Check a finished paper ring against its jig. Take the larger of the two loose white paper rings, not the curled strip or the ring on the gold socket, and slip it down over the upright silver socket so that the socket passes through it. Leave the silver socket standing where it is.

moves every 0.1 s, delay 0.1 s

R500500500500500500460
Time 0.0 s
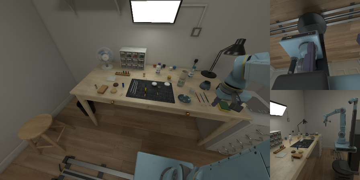C542 R596587320500600500598500482072e554517253

R500501503500499500460
R501504507500498500460
R502508515499496500469
R503511523499494500500
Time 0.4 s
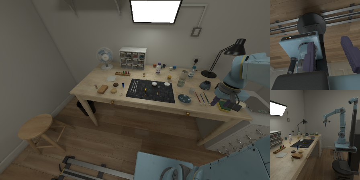C542 R597588322500600500599500484038e554518254

R504516532499492500500
R505520538498489500500
R506523544498487500500
R506523545498486500500
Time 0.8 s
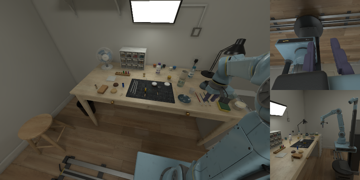C542 R598595337500600497600500498027e560519268

R507523545498486500500
R507524546498486500500
R506523546499486499500
R506523546499486499500
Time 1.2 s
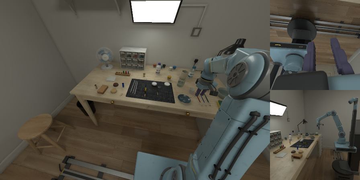C542 R601605356501600493598501520027e567526288

R507523546498486499500
R507524545498486499500
R506526543499486499500
R506530541499486499500
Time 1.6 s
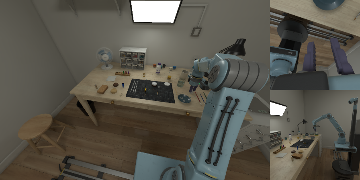C542 R603616376504599491592500540027e573537307

R506534537498487499500
R506539531498488499500
R505540523499489499500
R504537514500491499500
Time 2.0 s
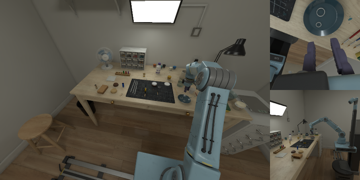C542 R606631391507599488582501557027e578552322

R503532508500494499500
R502527504500497499500
R501520501
R500513499
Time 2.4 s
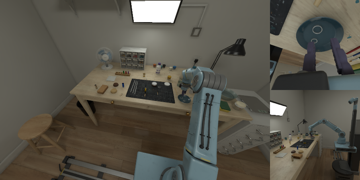C542 R607645394509599489578500563027e580560329

R500507499
hold
hold
R500501500
R500504498
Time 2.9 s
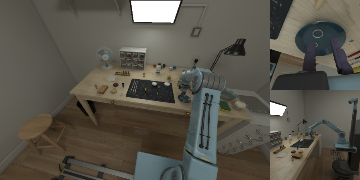C542 R607647394509599489578500563027e580561329

R499508496501500501500
R499511496
R499513497501500501500
R499512498
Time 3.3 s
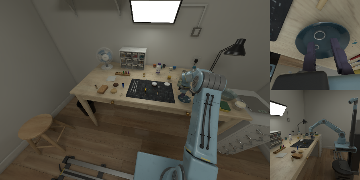C542 R606650393508599490578500563027e581561329

R500509499
R500506500
R500504500
hold
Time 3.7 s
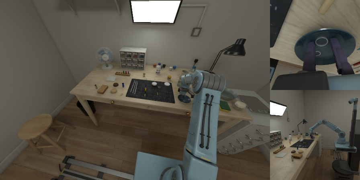C542 R606654392508599490578500563027e581562330

hold
R500501500500500500490
hold
R500501500500500500491
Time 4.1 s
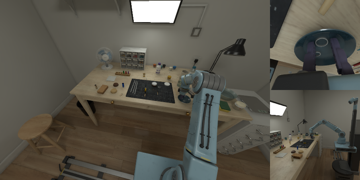C542 R606655392508599491578500563025e582562330

R500501500500500500494
hold
hold
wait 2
R499497500
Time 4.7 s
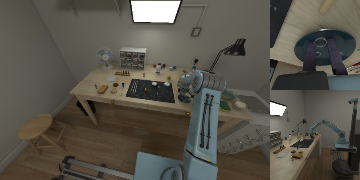C542 R606655392508599491578500563021e582562330

R499491500
R498482500
R497474501
R492466502
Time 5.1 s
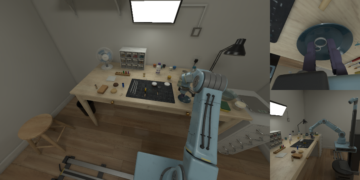C542 R606649392508599491578500563021e581560329

R487462502
R483465503
R483472504
R486481503
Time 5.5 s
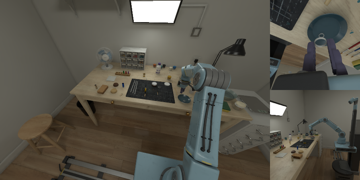C542 R600634393508599491578500563021e577554325

R490489501
R495495501
hold
hold
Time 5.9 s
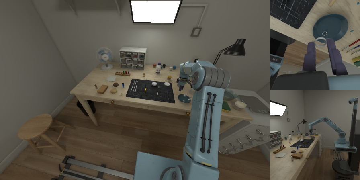C542 R596630394508599491578500563021e574552324

hold
B500502500
B500507500
B500514500
B500523500
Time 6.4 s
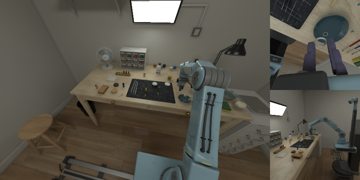C542 R596630394508599491578500563021e574552324

B500530500
B500537501
B500544501
B500550500
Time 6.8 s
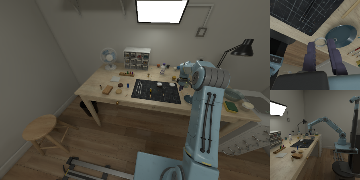C542 R596630394508599491578500563021e576552324

B500555500
B500559501
B500562501
B501565501
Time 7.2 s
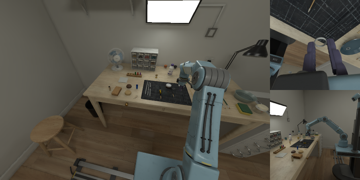C542 R596630394508599491578500563021e577552323

B501568501
B500569500
B500569500
B500568501
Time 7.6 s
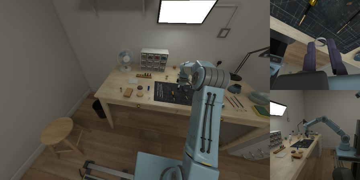C542 R596630394508599491578500563021e578552323

B500567501
B501565501
B501562500
B500558500
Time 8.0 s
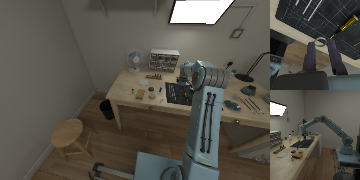C542 R596630394508599491578500563021e577552323

B500553501
B501548501
B501542500
B500537500
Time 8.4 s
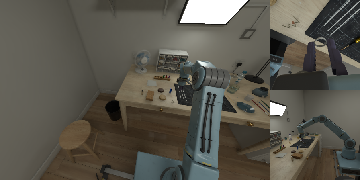C542 R596630394508599491578500563021e576552323

B500529501
B500522500
B500514500
R501500499 B500506500
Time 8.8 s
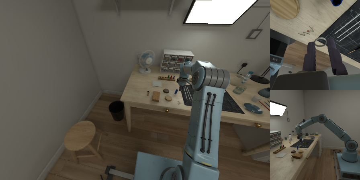C542 R596630394508599491578500563021e575552324

hold
hold
hold
hold
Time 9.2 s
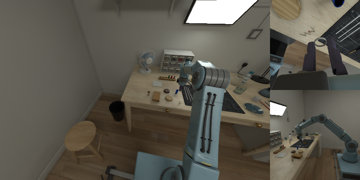C542 R596630394508599491578500563021e574552324

R495500501
R488500502
R478500503500498500500
R469500504499497499500
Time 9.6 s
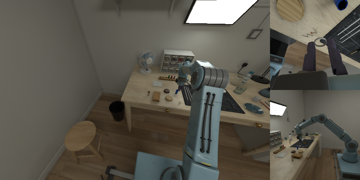C542 R593630394508599491577500563021e573552324

R459500506498495498500
R452500507497492498500
R448500507497491497500
R448500507497490497500
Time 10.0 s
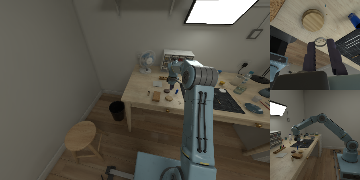C542 R574630397511599489571500570021e564551326

R447500507497490497500
R447500508498490497500
R448501508498490497500
R451503507497490497500
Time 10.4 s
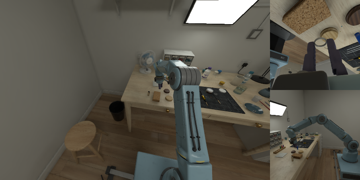C542 R551630400518598487560499580021e551554329

R455507507497490497500
R462511506498491497500
R470513504499492497500
R478513503499495498500
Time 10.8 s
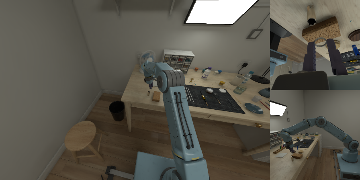C542 R533633402525596487548500588021e540560333

R486510502500497499500
R492508502500499500500
hold
hold
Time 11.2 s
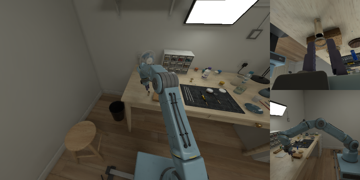C542 R528637403526596487545500590021e535563335

hold
R500500500
hold
R500501499
R501503499500500499500
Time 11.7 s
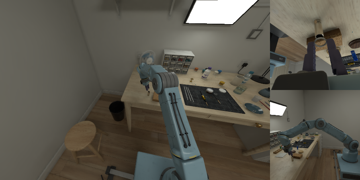C542 R528637403526596487545500590021e535564335

R502504498499500498500
R503504498498500496500
R503504498498500496500
R503504498498500496500
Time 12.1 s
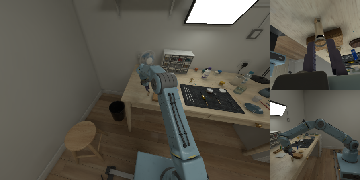C542 R528639402530594486544500590021e534564335

R503504498498500496500
R502504499498500496500
R502505499499500496500
R502505499
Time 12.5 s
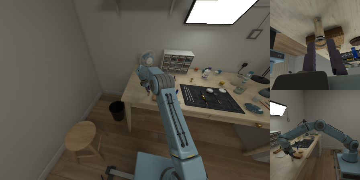C542 R530641402535592483545500590021e532566336

R501504499500500499500
R500503500
R500503500
R501501499
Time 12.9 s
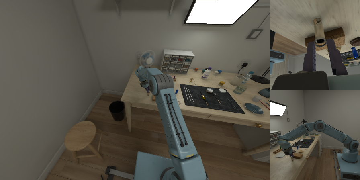C542 R530642401537591483544499590021e532567336

R502500499
R503500499
R503501499500500501500
R502500499501500503500
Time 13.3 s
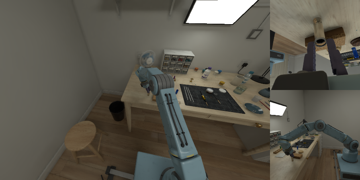C542 R531643401537591483545499590021e532567336

R501500499503500506500
R500501499505500509500
R500502500506500511500
R500502500506500512500
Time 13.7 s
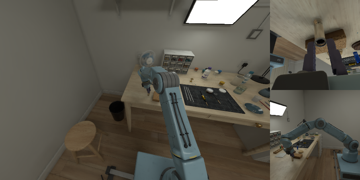C542 R531643401527595488545499590021e536563335

R501502500505500511500
R500502500504500508500
R499503501503500505500
R499503500502500503500
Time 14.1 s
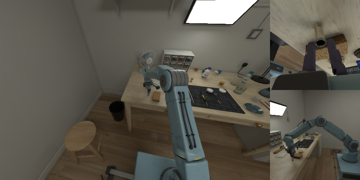C542 R531644401514599494544499590021e543559332

R500504500
R500505500
R500506500
R500505500
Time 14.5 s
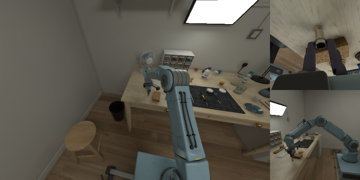C542 R531646401512599496545499589021e544559332

R500505500
R500505500
R500505500
R500505500
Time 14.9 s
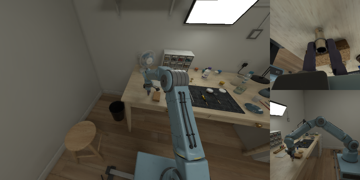C542 R531648401512599495545499590021e544560333

R500505500
R500505500
R500505500
R500506500
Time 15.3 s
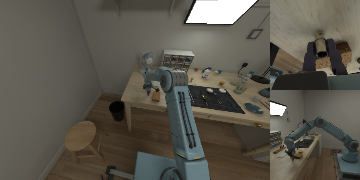C542 R531650401512599495545499590021e544561334

R500506500
R500505500
R500505500
R500505500
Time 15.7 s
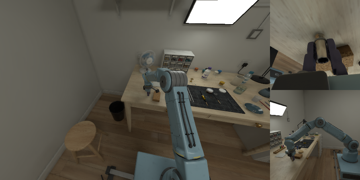C542 R531653401512599495545499590021e544562335

R500505500
R500505500
R500504500
R500503500
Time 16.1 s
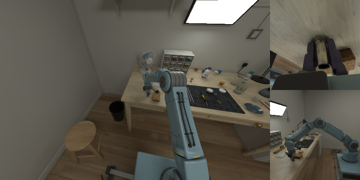C542 R531655401512599495545499590021e544563335

R500502500
hold
hold
R500500500500500500510
hold
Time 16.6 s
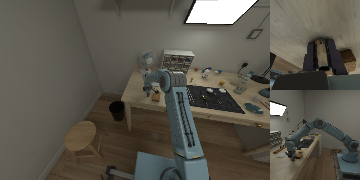C542 R531656401512599496545499590021e544563335

hold
hold
hold
R499496499
R499490498
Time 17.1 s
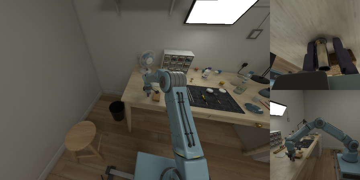C542 R531656401512599496545499590031e544563335

R499480498
R499471498
R501461498
R503457498
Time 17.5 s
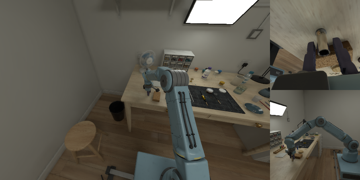C542 R531648400512599496545499590031e544559332

R506459498
R506467497
R505478497
R503486498
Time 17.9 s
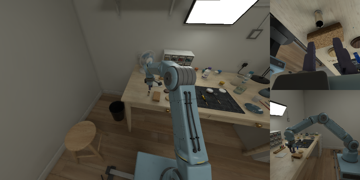C542 R533631399512599496545499590031e545552327

R502494499
hold
R500500500
hold
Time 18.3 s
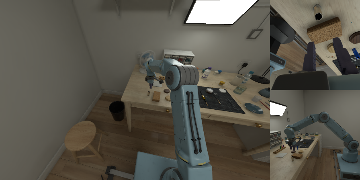C542 R534627398512599496545499590031e546550325

hold
hold
hold
hold
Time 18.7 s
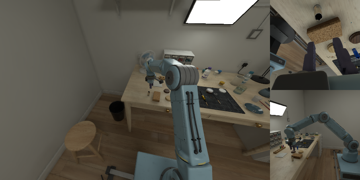C542 R534627398512599496545499590031e546550325

hold
hold
hold
hold
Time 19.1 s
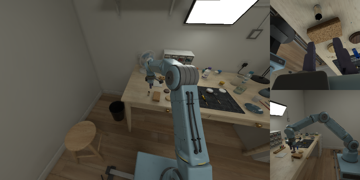C542 R534627398512599496545499590031e546550325

done
